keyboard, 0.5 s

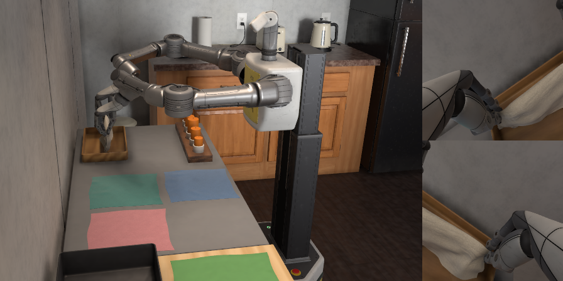R -467 739 2087, -6 100 -1, -98 -6 -21, 0, tips 17 43 134, 26 53 136, 5 53 134, -11 51 131. L -425 739 1887, -6 100 -2, 97 7 21, 0, tips 17 -41 134, 26 -54 136, 9 -54 135, -11 -52 132. Base. Camera 853, 1 38 93, 100 -3 0

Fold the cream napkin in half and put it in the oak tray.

R> d18 r22 w3 j1 L> d19 r22 w4 j1
